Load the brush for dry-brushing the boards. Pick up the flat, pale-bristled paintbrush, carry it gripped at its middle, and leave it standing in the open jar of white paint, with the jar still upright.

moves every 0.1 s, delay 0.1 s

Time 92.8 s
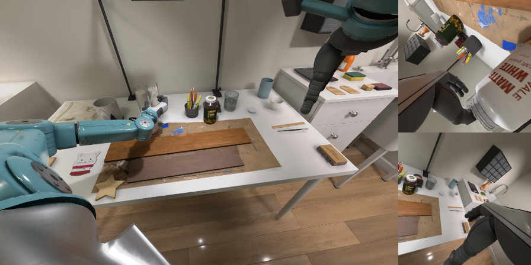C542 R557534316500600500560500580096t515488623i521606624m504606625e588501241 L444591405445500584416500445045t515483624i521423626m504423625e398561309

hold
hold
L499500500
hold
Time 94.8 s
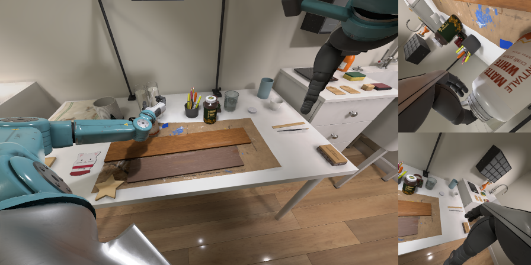C542 R556534316500600500560500580096t515488623i521606624m504606625e587501241 L442591404445500584416500445045t515483625i521423626m504423625e397559309

hold
hold
hold
hold
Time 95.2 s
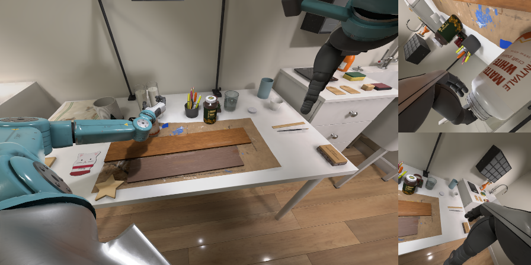C542 R557534316500600500560500580096t515488623i521606624m504606625e587501241 L442591404445500584416500445045t515484625i521423626m504423625e397559309

hold
hold
hold
hold
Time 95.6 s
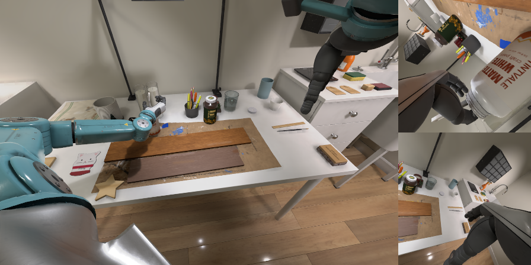C542 R557534316500600500560500580096t515488623i521606624m504606625e587501241 L442591404445500584416500445045t515484625i521423626m504423625e397559309

Lt500499500
hold
hold
hold
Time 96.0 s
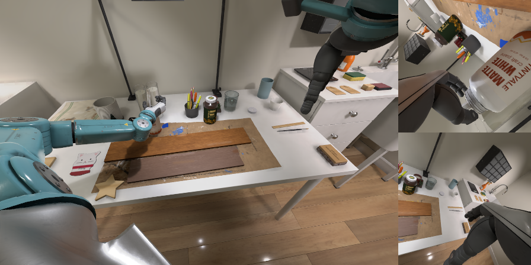C542 R557534316500600500560500580096t515488623i521606624m504606625e587501241 L442591404445500584416500445045t515483625i521423626m504423625e397559309

hold
hold
hold
hold
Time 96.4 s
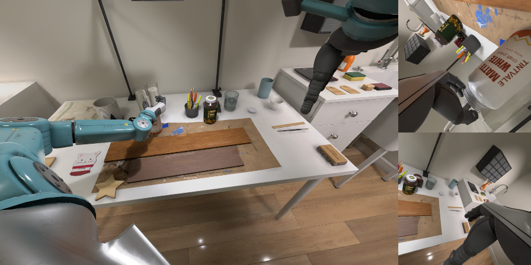C542 R557534316500600500560500580096t515488623i521606624m504606625e588501241 L442591404445500584416500445045t515483625i521423626m504423625e397559309

hold
hold
hold
hold
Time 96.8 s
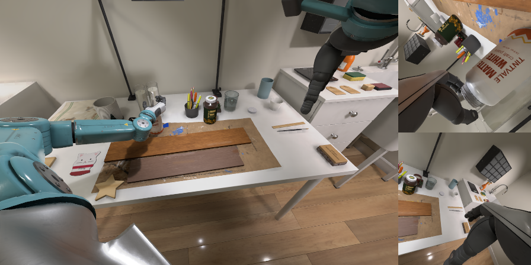C542 R557534316500600500560500580096t515488623i521606624m504606625e587501241 L442591404445500584416500445045t515483625i521423626m504423625e397559309

hold
hold
hold
hold
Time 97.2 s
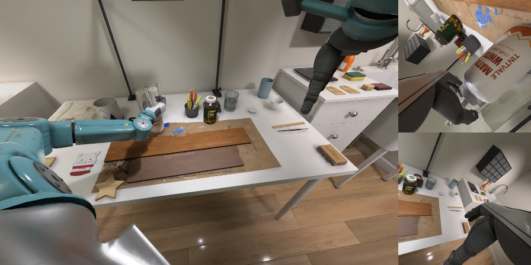C542 R557534316500600500560500580096t515488623i521606624m504606625e587501241 L442591404445500584416500445045t515483625i521423626m504423625e397559309

hold
hold
hold
hold
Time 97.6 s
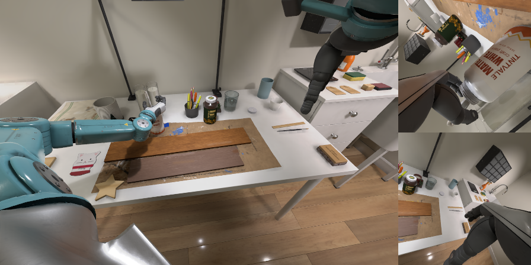C542 R557534316500600500560500580096t515488623i521606624m504606625e587501241 L442591404445500584416500445045t515483625i521423626m504423625e397559309

hold
hold
hold
hold
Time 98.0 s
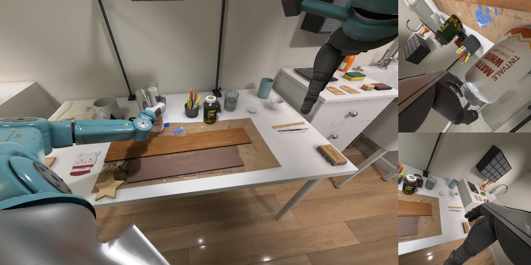C542 R557534316500600500560500580096t515488623i521606624m504606625e587501241 L442591404445500584416500445045t515483625i521423626m504423625e397559309

hold
hold
hold
hold
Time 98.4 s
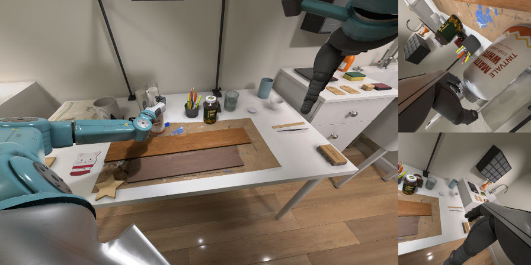C542 R557534316500600500560500580096t515488623i521606624m504606625e587501241 L442591404445500584416500445045t515483625i521423626m504423625e397559309

hold
hold
hold
hold
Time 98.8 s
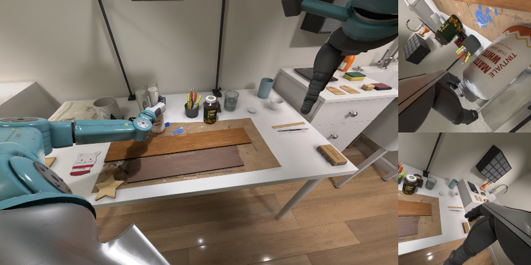C542 R557534316500600500560500580096t515488623i521606624m504606625e587501241 L442591404445500584416500445045t515483625i521423626m504423625e397559309

hold
hold
hold
hold
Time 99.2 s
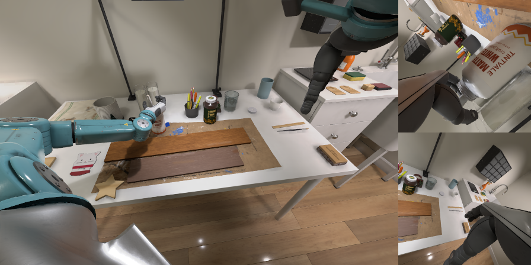C542 R557534316500600500560500580096t515488623i521606624m504606625e587501241 L442591404445500584416500445045t515483625i521423626m504423625e397559309

hold
hold
hold
hold
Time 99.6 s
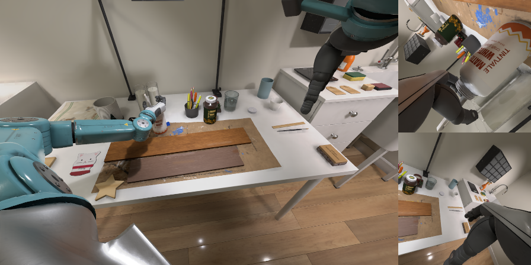C542 R557534316500600500560500580096t515488623i521606624m504606625e587501241 L442591404445500584416500445045t515483625i521423626m504423625e397559309

hold
hold
hold
Li500493500m500493500
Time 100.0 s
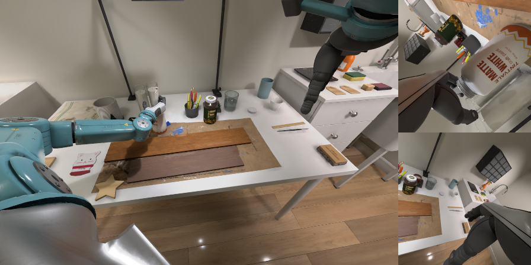C542 R557534316500600500560500580096t515488623i521606624m504606625e587501241 L442591404445500584416500445045t515483625i521423626m504423625e397559309

Li500489500m500490501
Lm500490501
Li501490500m500490501
Li501490499m500489500
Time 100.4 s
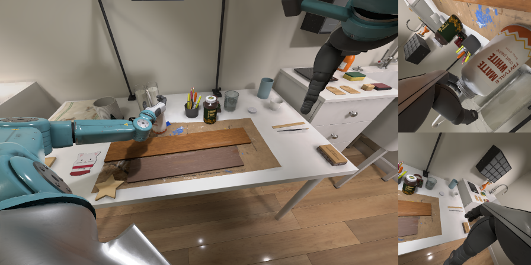C542 R557534316500600500560500580096t515488623i521606624m504606625e587501241 L442591404445500584416500445054t515483625i521414626m504414626e397559309

Li502490499m500489500
Li501490498m500489499
Li501490498m500489499
Li501490497m500489498
